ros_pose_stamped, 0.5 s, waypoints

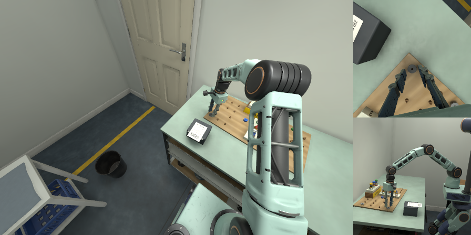R 560 312 57, 0 1 -100, 60 80 1, 40. Base. Camera -20 181 672, 50 38 -78, 61 -80 0
pose: {position: {x: 0.5604, y: 0.3121, z: 0.0570}, orientation: {x: -0.314, y: -0.949, z: -0.003, w: 0.001}}
gripper: {position: 0.0402}
base: {forward: 0.0000, left: 0.0000, turn_left: 0.000}

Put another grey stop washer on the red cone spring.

pose: {position: {x: 0.5610, y: 0.3114, z: 0.0414}, orientation: {x: -0.314, y: -0.949, z: 0.002, w: 0.000}}
base: {forward: 0.0000, left: 0.0001, turn_left: 0.000}
